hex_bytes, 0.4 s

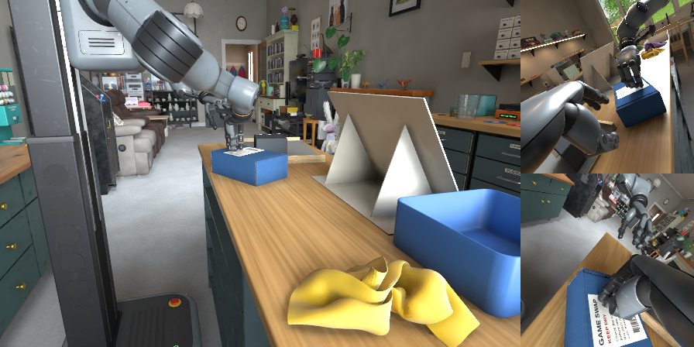R -91 204 1027, -4 98 17, -24 -18 95, 0, tips 15 48 121, 24 50 124, 6 51 124, -13 52 121. L -159 158 1240, 16 91 -38, -74 37 56, 59, tips 18 -28 122, 29 -104 124, 6 -105 125, -13 -40 66. Base. Camera 1096, 0 27 96, 100 1 0

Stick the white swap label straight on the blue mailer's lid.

7466F362B7FE7CE8F4FFF80080080080080080080080080080080080080080080080080080060F800800800800800800800800800800800800800800800
